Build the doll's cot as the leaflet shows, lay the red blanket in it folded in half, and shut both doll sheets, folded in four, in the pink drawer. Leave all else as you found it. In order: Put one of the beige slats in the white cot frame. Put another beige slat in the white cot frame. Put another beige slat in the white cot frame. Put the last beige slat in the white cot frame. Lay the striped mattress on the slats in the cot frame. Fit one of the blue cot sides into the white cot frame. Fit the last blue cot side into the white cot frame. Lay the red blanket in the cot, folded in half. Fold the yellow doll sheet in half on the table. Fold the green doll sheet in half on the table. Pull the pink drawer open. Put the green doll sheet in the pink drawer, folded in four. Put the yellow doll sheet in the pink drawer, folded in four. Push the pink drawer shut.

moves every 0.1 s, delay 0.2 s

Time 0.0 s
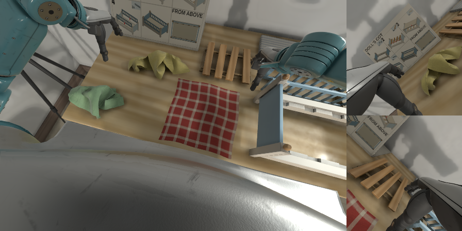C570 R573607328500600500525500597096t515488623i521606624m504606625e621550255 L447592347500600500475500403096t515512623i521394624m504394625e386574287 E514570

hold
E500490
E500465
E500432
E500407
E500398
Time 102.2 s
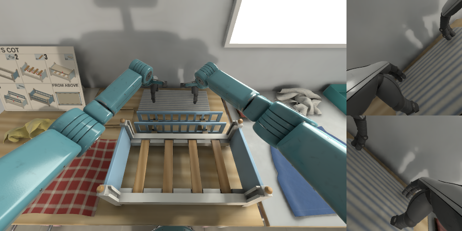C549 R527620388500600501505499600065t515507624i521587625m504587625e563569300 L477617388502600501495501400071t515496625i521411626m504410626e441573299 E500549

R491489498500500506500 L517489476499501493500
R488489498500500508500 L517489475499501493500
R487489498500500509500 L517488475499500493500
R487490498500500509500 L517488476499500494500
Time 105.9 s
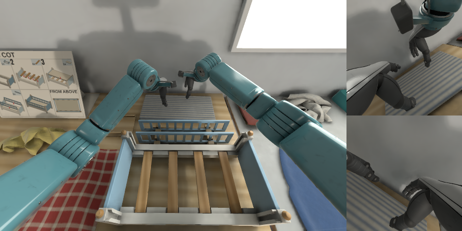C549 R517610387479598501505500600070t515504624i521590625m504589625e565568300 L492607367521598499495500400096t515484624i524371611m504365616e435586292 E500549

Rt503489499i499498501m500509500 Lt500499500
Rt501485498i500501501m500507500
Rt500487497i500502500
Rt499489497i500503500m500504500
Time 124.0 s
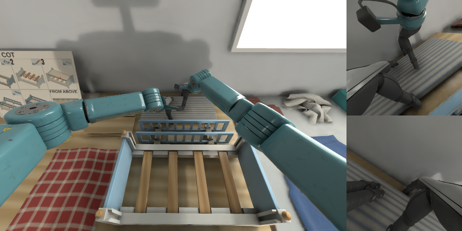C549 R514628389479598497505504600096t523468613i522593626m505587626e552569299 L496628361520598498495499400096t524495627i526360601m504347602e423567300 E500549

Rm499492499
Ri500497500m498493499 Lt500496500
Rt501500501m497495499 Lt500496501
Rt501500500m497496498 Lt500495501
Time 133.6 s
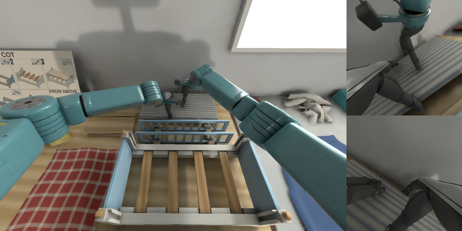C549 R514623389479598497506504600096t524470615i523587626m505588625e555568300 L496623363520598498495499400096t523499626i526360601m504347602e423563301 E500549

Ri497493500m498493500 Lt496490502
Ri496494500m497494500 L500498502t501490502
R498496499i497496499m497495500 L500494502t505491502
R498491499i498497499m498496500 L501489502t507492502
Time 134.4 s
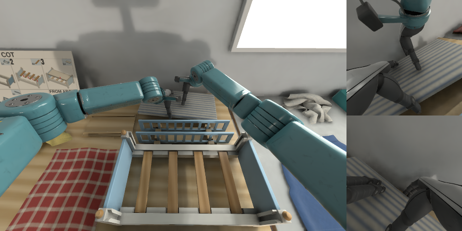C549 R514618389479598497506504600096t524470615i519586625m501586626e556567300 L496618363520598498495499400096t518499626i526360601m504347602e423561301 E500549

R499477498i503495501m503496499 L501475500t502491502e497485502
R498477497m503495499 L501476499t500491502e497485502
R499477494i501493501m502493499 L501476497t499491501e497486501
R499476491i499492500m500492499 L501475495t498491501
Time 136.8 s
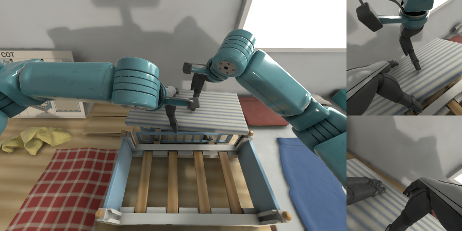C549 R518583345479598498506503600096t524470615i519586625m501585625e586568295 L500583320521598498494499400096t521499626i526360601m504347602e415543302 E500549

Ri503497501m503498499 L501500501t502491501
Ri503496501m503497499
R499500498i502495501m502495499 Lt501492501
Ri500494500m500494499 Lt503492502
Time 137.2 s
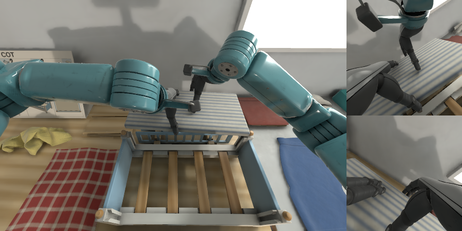C549 R518583344479598498506504600096t524469615i522587625m505587626e587569294 L500583318521598498494499400096t521499626i526360601m504347602e416543302 E500549

Ri497493500m498493499
Ri496494500m497492499 Lt505492502
Ri497495500m497493500 Lt505492501
Ri497496499m498494500 Lt502492501 B498500500
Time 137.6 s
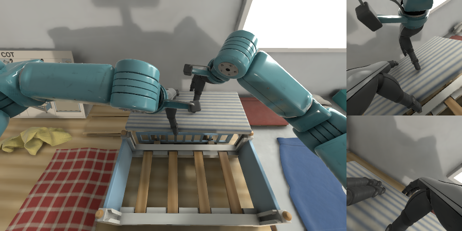C549 R518583344479598497506504600096t524469615i522586626m505586625e587569294 L500583318520598498494499400096t521499626i526360601m504347602e416543302 E500549

Ri499499499m499495500 Lt497491501 B497500500
Ri501500499m502497500 Lt494490501 B496500500
Ri503500500m503498500 Lt495490501 B495500500
Ri503499500m503499500 Lt500492501 B493500500
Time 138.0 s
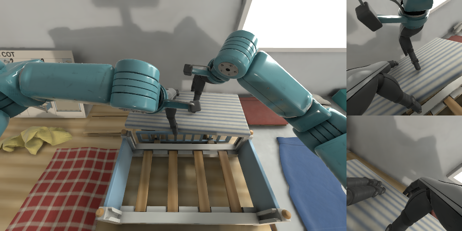C549 R518583344479598497506504600096t524469615i518585625m502584625e587569294 L500583318520598498494499400096t520499626i526360601m504347602e416543302 E500549

Ri503498501m503498500 Lt505493502 B492500500
Ri503496501m503497499 Lt505493502 B492500500
Ri502495501 Lt505494501 B491500500
Ri500493500m501495499 Lt509494501 B491500500
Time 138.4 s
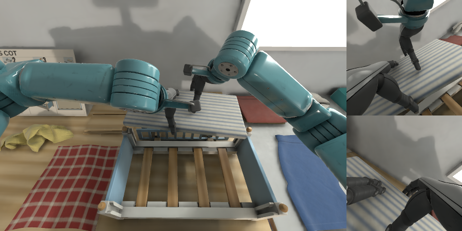C549 R518583344479598497506504600096t524469615i522588625m505587626e587569295 L500583318520598498494499400096t515497626i526360601m504347602e416543303 E500549

Ri498492500m498494499 B490500500
Ri496492500m497494499 Lt506493501 B490500500
Rm497493499 Lt506492501 B490500501
Ri497494500m498494500 Lt505492501 B490500501
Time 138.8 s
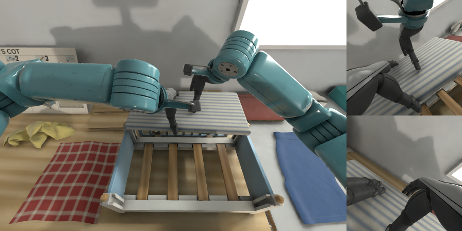C549 R518583344479598497506504600096t524469615i522586626m505586625e587569295 L500583318520598498494499400096t520499626i526360601m504347602e416543303 E500549

Ri499496499 B490500500
Ri501499499m501496501 B490500500
Ri503500499m503498500 B491500500
Ri503500500m503499500 B491500500
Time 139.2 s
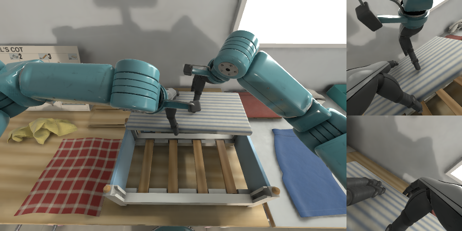C549 R518583344479598497506504600096t524469615i519585625m502584625e587569295 L500583318520598498494499400096t522499626i526360601m504347602e416543303 E500549

Ri503499500m503498499 B492500500
Ri503497501m503497499 B493500500
Ri502496501m502495499 B494500500
Rm501494499 B495500500
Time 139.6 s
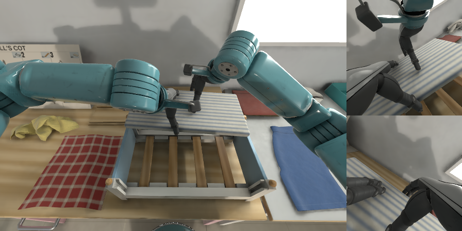C549 R518583344479598497506504600096t524469615i522587625m504587626e587569294 L500583318520598498494499400096t522499626i526360601m504347602e416543302 E500549

Ri498495501m498492499 B496500500
Ri496494500m497492499 B497500500
Ri496493500m497492499 Lt502492502
Ri497495499m498493499
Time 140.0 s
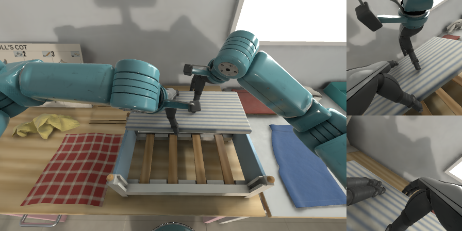C549 R518583344479598497506504600096t524469615i522587626m505586625e587569294 L500583318520598498494499400096t523499626i526360601m504347602e416543302 E500549

Rm499494500 B499500500
Ri501498499m501495500 Lt500491501 B497500500
Ri503498500m503497501 Lt496491501 B496500500
Ri503499500 Lt492490501 B495500500
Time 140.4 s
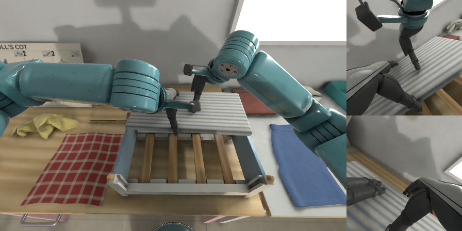C549 R518583344479598497506504600096t524469615i518585625m501584625e587569294 L500583318520598498494499400096t522499626i526360601m504347602e416543302 E500549

Ri503498500m503498500 Lt492491501 B494500500
Ri503498500m503498499 Lt498492501 B494500500
Ri502497501m503499499 Lt507493501 B493500500
Ri501496501m501499498 B491500500
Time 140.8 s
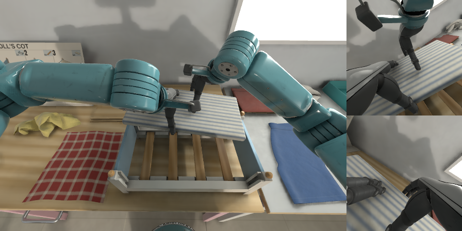C549 R518583344479598497506504600096t524469615i521586625m504585626e587569294 L500583318520598498494499400096t512497626i526360601m504347602e416543302 E500549

Ri498496501m499498499 B490500500
Ri496494500m497496499 B490500500
Ri496493500m497495500 Lt504493502 B490500501
Ri497493500m497494500 B490500501
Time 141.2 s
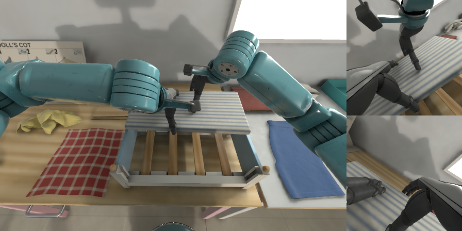C549 R518583344479598497506504600096t524469615i522587626m505587625e587569295 L500583318520598498494499400096t516497626i526360601m504347602e416543303 E500549

Rm498495501 Lt505493501 B490500500
Ri501495500m500495501 Lt508494501 B490500500
Ri503497500m503496501 Lt509493501 B490500500
Ri503499499m503497500 Lt506493501 B491500500
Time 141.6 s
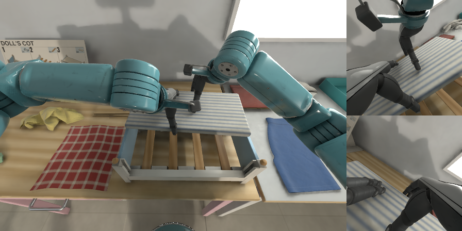C549 R518583344479598497506504600096t524469615i519586626m502585625e587569294 L500583318520598498494499400096t517497626i526360601m504347602e416543302 E500549

Ri504500499m503497499 Lt505492501 B491500500
Rm503498499 Lt502492501 B492500500
Ri502497500m503498499 Lt501492502 B493500500
Ri500495501m502497499 Lt500492502 B494500500
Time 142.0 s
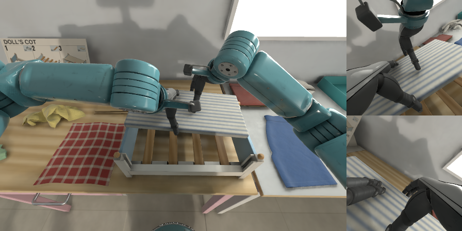C549 R518583344479598497506504600096t524469615i522587625m504586626e587569294 L500583318520598498494499400096t522499626i526360601m504347602e416543302 E500549

Ri498495501m499495499 Lt500492501 B494500500
Ri496495501m497494499 Lt498492501 B495500500
Ri496494500m497493499 Lt495492501
Ri497493500m497492499 Lt495492501 B499500500
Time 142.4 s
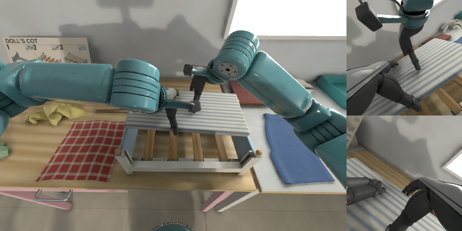C549 R518583344479598497506504600096t524469615i523587625m506587625e587569294 L500583318520598498494499400096t520498627i526360601m504347602e416543302 E500549

Lt498492501
Ri501495500m500494500 Lt503493501 B498500500
Ri503497499m503497500 Lt509493501 B496500500
Ri503499500m503499501 B494500500
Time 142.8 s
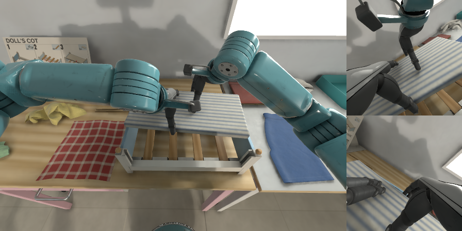C549 R518583344479598497506504600096t524469615i518585626m501583625e587569294 L500583318520598498494499400096t512497626i526360601m504347602e416543302 E500549

Ri503500499m503501500 B492500500
Ri503499500m503501500 B491500500
Lt504493502 B491500500
Ri501496501m502498499 B491500500
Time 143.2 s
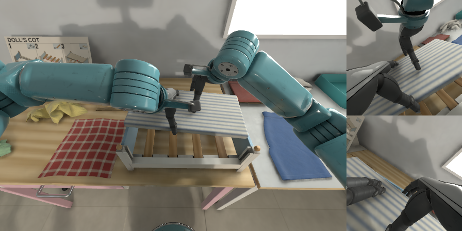C549 R518583344479598497506504600096t524469615i521586625m504586626e587569294 L500583318520598498494499400096t517498626i526360601m504347602e416543302 E500549

Ri499495501m500495499 Lt505494501 B492500500
Ri497495501m498494499 Lt506494501 B494500501
Ri496493500m497492499 Lt504493501 B496500501
Ri496492500m497492499 Lt501492501
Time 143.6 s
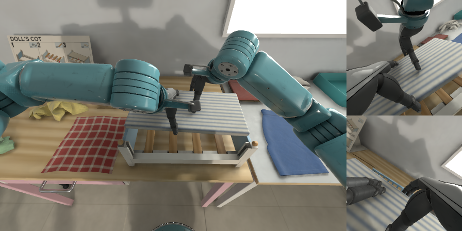C549 R518583344479598497506504600096t524469615i523588626m506588625e587569294 L500583318520598498494499400096t519497627i526360601m504347602e416543302 E500549

Rm498492499 Lt498492501
Ri500494500m500494500 Lt496491501
Ri503497499m502496500 Lt497491501
Ri503500499m503498501 Lt501492501
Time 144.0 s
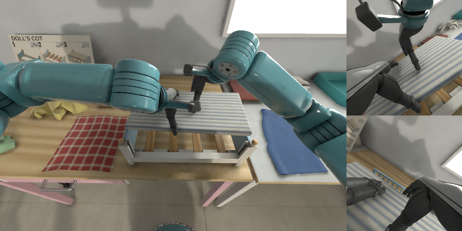C549 R518583344479598497506504600096t524469615i518585626m502584625e587569294 L500583318520598498494499400096t519499626i526360601m504347602e416543302 E500549

Ri504501499m503500501 Lt507493502
Ri504501500m503501501 Lt506493502
Rm503501499 Lt507493501
Ri501497501 Lt508494501
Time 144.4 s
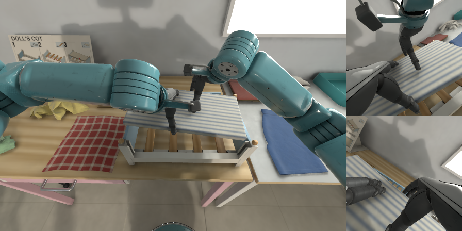C549 R518583344479598497506504600096t524469615i522587625m505586626e587569294 L500583318520598498494499400096t517497626i526360601m504347602e416543302 E500549

Ri498497501m499498499 Lt506494501
Ri496496501m497495499
Ri496495501m497492499 Lt500493501
Ri496492500m497491499 Lt496493501
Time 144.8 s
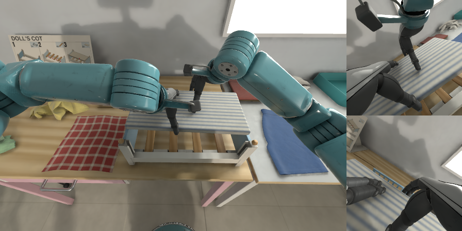C549 R518583344479598497506504600096t524469615i523589625m506589625e587569294 L500583318520598498494499400096t522497627i526360601m504347602e416543302 E500549

Ri498492500 Lt493492501
Ri500494500m500492499 Lt492492500
Ri503496500m502494500
Ri503498500m503496500 Lt501493501
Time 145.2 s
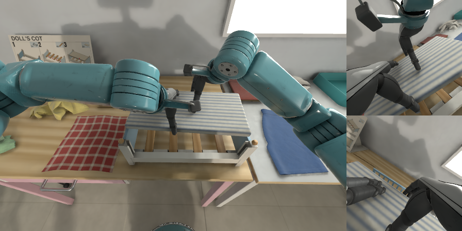C549 R518583344479598497506504600096t524469615i518586626m502585625e587569294 L500583318520598498494499400096t516497626i526360601m504347602e416543302 E500549

Ri504500499m503499500 Lt507493502
Ri504502499m503500500 Lt506493502
Rm503501500 Lt508494502
Ri501499500m502500500 Lt508494501
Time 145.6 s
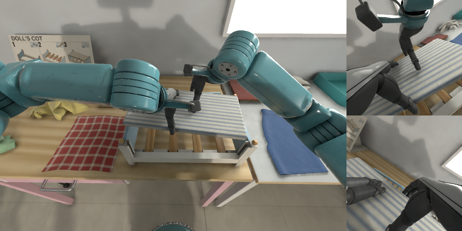C549 R518583344479598497506504600096t524469615i521586626m504584625e587569294 L500583318520598498494499400096t511496626i526360601m504347602e416543302 E500549

Ri498496500m500498500 Lt509495501
Ri496495501m497495500 Lt510495501
Rm497492499 Lt507494501
Ri496495501m497491499
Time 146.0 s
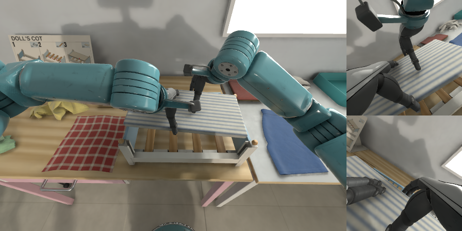C549 R518583344479598497506504600096t524469615i523588625m506588626e587569294 L500583318520598498494499400096t519497626i526360601m504347602e416543302 E500549

Ri498493500 Lt500493501
Ri500492500m500492499 Lt495492501
Ri503494500m502493499 Lt492491501
Rm503494499 Lt492491501
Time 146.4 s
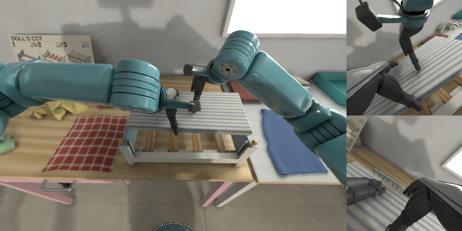C549 R518583344479598497506504600096t524469615i518586626m502585625e587569294 L500583318520598498494499400096t521498626i526360601m504347602e416543302 E500549

Ri503497499m503497499 Lt497492501
Ri503499499m503499499 Lt504493501
Ri503500499m503501500 Lt510494501
Ri502501500m501503501 Lt509493501
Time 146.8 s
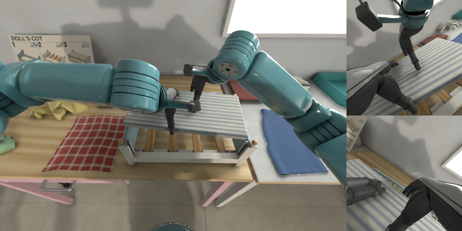C549 R518583344479598497506504600096t524469615i521584626m504583625e587569294 L500583318520598498494499400096t510497626i526360601m504347602e416543302 E500549

Ri499499501m499502501
Ri497497501m497500501 Lt505493502
Ri496497501m497496500 Lt503494501
Ri496494500m497493499 Lt504494501
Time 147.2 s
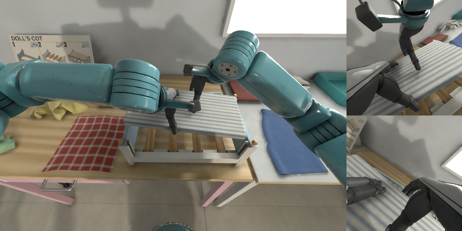C549 R518583344479598497506504600096t524469615i523589625m506589626e587569294 L500583318520598498494499400096t517496626i526360601m504347602e416543302 E500549

Ri497492500m498491499 Lt507495501
Ri500491500m500491499 Lt505494501
Ri503492500m502492499 Lt506494501
Rm503494499
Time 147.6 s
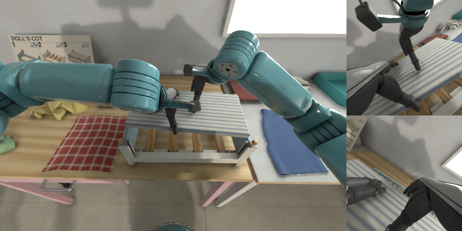C549 R518583344479598497506504600096t524469615i518586625m501586625e587569294 L500583318520598498494499400096t520497626i526360601m504347602e416543302 E500549

Ri503495500m503495499 Lt503492501
Ri503496500m503497499 Lt501492501
Ri503497500m503498499 Lt500491502
R498502498i502498499m502500499 L500501502t500491502
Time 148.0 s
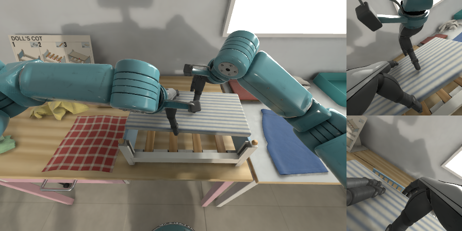C549 R518583344479598497506504600096t524469615i521584626m504584625e587569294 L500583318520598498494499400096t521499626i526360601m504347602e416543302 E500549

R498504498500498500500i500499499m500500499 L500503501501498500500t502491502
R497506498i497498499m497500500 L501505501t502492501
R498506498500498500500i496497500m497499501 L501505500500498500500t501492501
R498506499i496496501m497497502 L500505501500498500500t499492501
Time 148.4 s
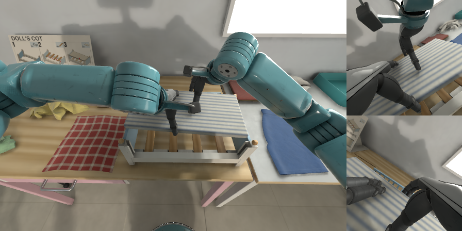C549 R518584344479598497505504600096t524469615i524586625m506586625e587569294 L500584318520598498495499400096t519498626i526360601m504347602e416543302 E500549

R498505499500498501500i497496501m497496502 L500505501500498500500t499492501
R498505499i500496501m499494501 L500506500500498500500t501493501
R498505499500498500500i502495501m501493499 L500505500500498500500t505494501
R498506499i503494501m503495499 L500505500500498500500t507494501
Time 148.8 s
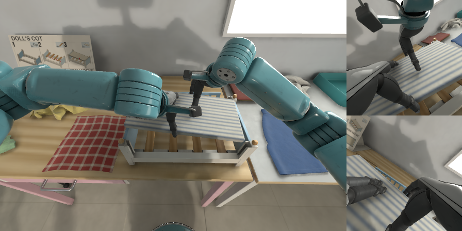C549 R517586344479598497503504600096t524469614i518588625m501587627e587571293 L500587318520598499497499400096t516497626i526360601m504347602e416544302 E500549

R498505499499498500500i503493500m503498499 L500505501
R498504499i503495500m503499499 Lt506493501
Ri503497499m503500498 Lt506493501
Rm503501498 L500500501
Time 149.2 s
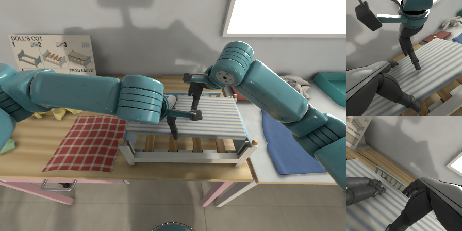C549 R517588344479598496501504600096t524469614i521586626m504586626e587572293 L500589318520598499499499400096t519498626i526360601m504347602e417546302 E500549

Ri500497499m501499498 Lt505493501
Ri498495499m498497499
Ri496493500m497494500 Lt502493501
Ri496495500m497496501 L501500501500499500500
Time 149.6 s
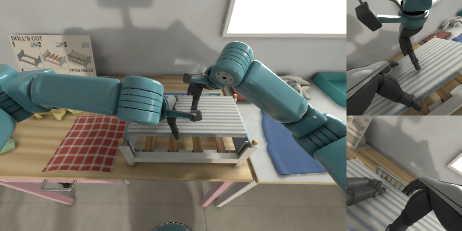C549 R517589344479598496501504600096t524469614i523588625m506588624e587572293 L500589318520598499499499400096t523498626i526360601m504347602e417546302 E500549

R499501498500499500500i497496501m497496502 L502501501500498500500t500492501
R500502499500498500500i499496501m498496502 L502502501
R500503499500498500500i502496501m500496501 L502502501500498500500
R500505499500498500500i503495501m503495500 L502504501500498500500t503493501
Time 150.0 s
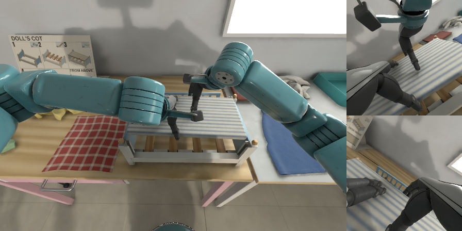C549 R517589344479598496500504600096t524469614i518587625m502587626e587572293 L500589317520598499500499400096t521498626i526360601m504347602e417546303 E500549

R499509498i503494500m503495499 L501509501
R499513498i503493500m503496499 L500512502
R499514498i503495500m503497499 L500513502
R499514498m503498499 L500513502
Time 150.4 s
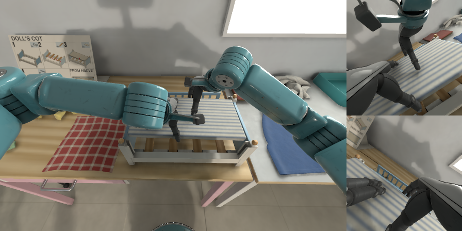C549 R517592344480598496499504600096t524469614i521586626m504586626e588573292 L501592317520598499501499400096t521498626i526360601m504347602e419548303 E500549

R499514498i501497499m501499498 L500514502
R499514498i498497499m499499498 L500514502
R498514498i496497499m497498499 L500513502e500505499
R499514499i496495500m497497500 L500513502e500504499
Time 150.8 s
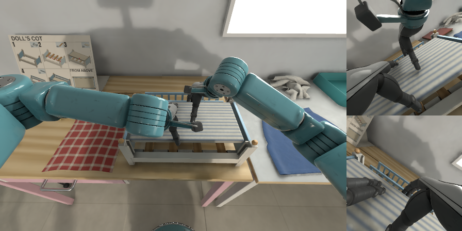C549 R517597344480598496499504600096t524469614i523586626m507586625e588576290 L501597317520598499501499400096t521498626i526360601m504347602e418551302 E500549

R499515499i497494500m497495501 L500513502e500506499
R499515498i499495500 L500514501e500508499
R499514498i501495501m500496502 L500514502e500508499
R499514499i503496501m502496501 L500514502e500507499
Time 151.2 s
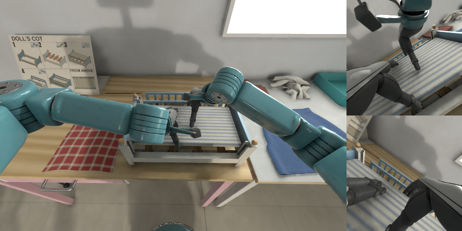C549 R517603344480598496498504600096t524469614i519586625m502586625e589578288 L501603317520598499501499400096t521498626i526360601m504347602e418554302 E500549

R499514499m503495500 L500513501
R499512498i503495501m503495499 L500510502
Ri503495500m503497498 L500506502501499500500
Ri502494500m503498499
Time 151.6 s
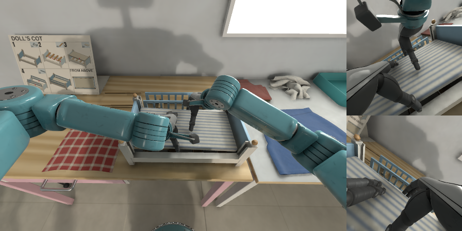C549 R517608344480598496498504600096t524469614i521586626m503586627e589581287 L501608317520598499501499400096t521498626i526360601m504347602e418557301 E500549

Ri501496500m501498499
Ri499496499m499497498
Ri497497499m497497498
Ri496497499m497496499
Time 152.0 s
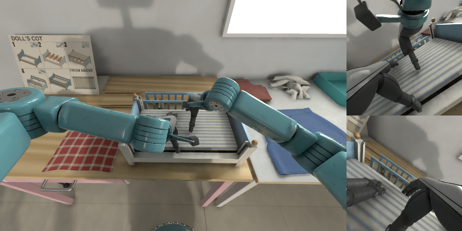C549 R517609344480598496499504600096t524469614i523586626m506586625e589581286 L501610317520598500501499400096t521498626i526360601m504347602e419558301 E500549

Ri497496499m497495500
Ri498494500m498496501
Ri501495501m500496502
Ri503496501m503496501
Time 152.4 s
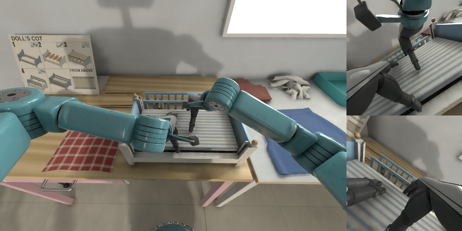C549 R517610344480598496498504600096t524469614i519586625m502586624e589581286 L501610317520598500501499400096t521498626i526360601m504347602e419558301 E500549

Ri503496501m503496501
Ri503496501m503496500
Ri503495501m503495499
R499501498i502494500m503496499 L500500502
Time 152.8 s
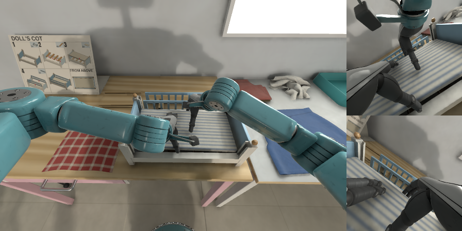C549 R517610344480598496498504600096t524469614i521586625m504586626e589581286 L501610317520598500501499400096t521498626i526360601m504347602e419558301 E500549

R499503498i501495500m501498499 L500502502
R499505498i498497499m499498498 L500503502
R499506498i496498499m497499498 L500504502
R499505498m497498498 L500504502
